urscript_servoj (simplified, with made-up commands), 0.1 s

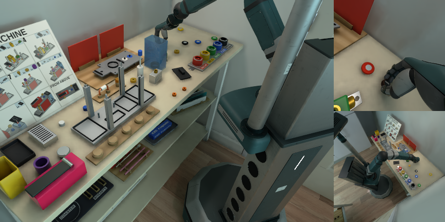R joints -22 38 90 15 0, 662 259 859, 0 0 -100, 93 37 0, 18, tips 16 30 124, 23 63 125, 6 63 125. Torso joints 525. Base. Camera -496 670 1471, 69 -29 -66, -33 -94 7
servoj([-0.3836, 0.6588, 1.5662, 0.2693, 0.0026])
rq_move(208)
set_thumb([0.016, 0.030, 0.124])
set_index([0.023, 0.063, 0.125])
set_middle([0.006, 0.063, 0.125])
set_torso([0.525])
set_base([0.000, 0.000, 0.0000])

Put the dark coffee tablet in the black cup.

servoj([-0.3769, 0.6283, 1.5745, 0.2915, 0.0042])
rq_move(249)
set_thumb([0.016, 0.038, 0.122])
set_index([0.023, 0.058, 0.124])
set_middle([0.006, 0.058, 0.124])
set_base([0.000, 0.000, 0.0002])
